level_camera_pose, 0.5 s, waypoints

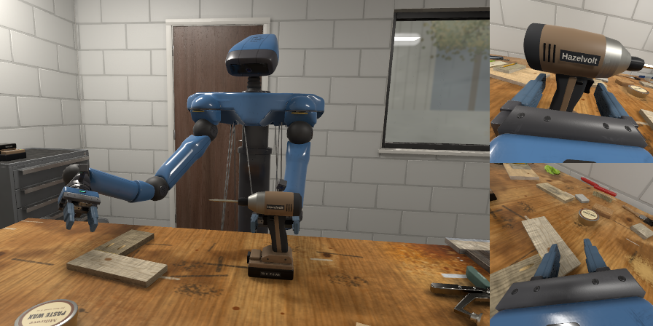R -419 294 768, 47 40 -79, -72 -34 -60, 47. L 79 275 723, -13 -8 -99, -99 3 12, 94. Camera 1260, 0 16 99, 100 -2 0
R395574442547540421428466440047 L520569431487492401401503512094

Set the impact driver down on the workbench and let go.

R395573442 L522570451487492401401503512094
